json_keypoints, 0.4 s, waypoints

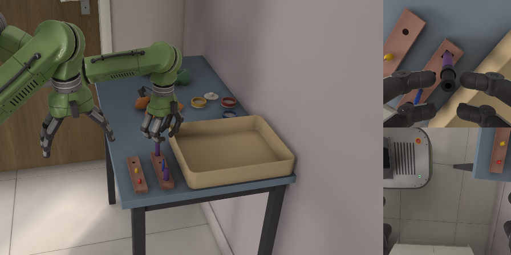R 300 -98 234, 7 12 -99, 100 4 7, 126, tips 18 -74 147, 18 74 147, -18 74 147, -18 -74 147. L 555 55 95, -1 0 -100, 87 50 0, 22, tips 18 19 130, 18 -19 130, -18 -18 130, -18 18 131. Base. Camera 222 -947 789, 33 78 -53, 93 -36 5
{"right": {"points": [291.7, -113.0, 353.0, 226.8, -101.1, 228.9, 372.4, -95.4, 239.4], "thumb": [18.4, -73.8, 146.7], "index": [18.4, 73.6, 146.7], "middle": [-18.4, 73.6, 146.7], "ring": [-18.4, -73.7, 146.7]}, "left": {"points": [555.8, 54.5, 214.9, 573.2, 65.3, 94.9, 537.1, 44.5, 95.0], "thumb": [18.4, 19.0, 130.1], "index": [18.4, -18.6, 130.4], "middle": [-18.4, -18.0, 130.1], "ring": [-18.4, 18.0, 130.7]}, "base": [0.0, 0.0, 0.000]}

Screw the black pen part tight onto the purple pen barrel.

{"right": {"points": [291.8, -112.6, 352.9, 226.9, -100.9, 228.9, 372.5, -95.2, 239.3]}, "left": {"points": [565.5, 67.6, 215.8, 567.4, 88.5, 95.8, 562.6, 47.2, 95.8], "thumb": [18.4, 18.9, 130.1], "index": [18.4, -18.5, 130.4], "middle": [-18.4, -18.1, 130.0], "ring": [-18.4, 18.2, 130.8]}, "base": [0.0, 0.1, 0.000]}
